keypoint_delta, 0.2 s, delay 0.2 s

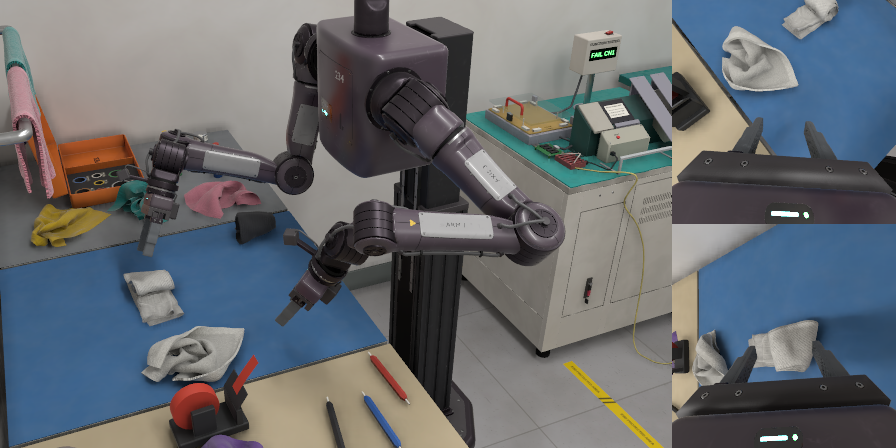R -422 864 1385, -26 83 -50, -37 39 84, 80. L -92 853 1148, -53 82 20, 35 0 94, 59. Base. Camera 1744, 0 50 86, 100 1 0

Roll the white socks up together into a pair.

R479545547504458474529495446 L500500501
